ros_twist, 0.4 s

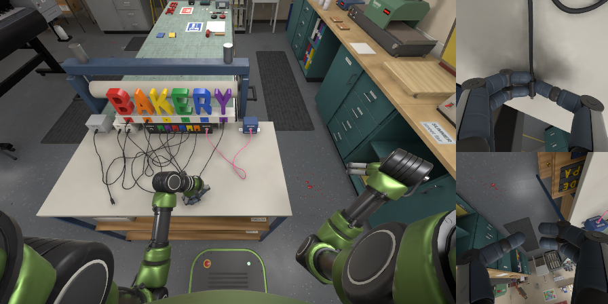R 423 -486 175, 49 11 -86, 11 98 19, 18, tips 0 -18 130, 12 17 130, -12 17 130. L 379 135 3, -5 -3 -100, 52 -85 0, 3, tips 0 11 127, 12 -10 129, -12 -10 130. Base. Head 0 55. Camera 104 -1 760, 57 0 -82, 0 -100 0

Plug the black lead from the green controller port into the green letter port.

right_twist: {linear: {x: 0.000, y: 0.000, z: 0.000}, angular: {x: 0.00, y: 0.00, z: 0.00}}
right_gripper: {position: 0.018}
right_thumb: {thumb_x: 0.000, thumb_y: 0.000, thumb_z: 0.000}
right_index: {index_x: 0.000, index_y: 0.000, index_z: 0.000}
right_middle: {middle_x: 0.000, middle_y: 0.000, middle_z: 0.000}
left_twist: {linear: {x: 0.000, y: 0.001, z: 0.005}, angular: {x: 0.00, y: 0.00, z: 0.00}}
left_gripper: {position: 0.000}
left_thumb: {thumb_x: 0.000, thumb_y: -0.008, thumb_z: -0.008}
left_index: {index_x: 0.000, index_y: 0.009, index_z: -0.006}
left_middle: {middle_x: 0.000, middle_y: 0.009, middle_z: -0.009}
cmd_vel: {linear: {x: 0.000, y: 0.000}, angular: {z: 0.000}}
head: {pan: 0.00, tilt: 0.00}
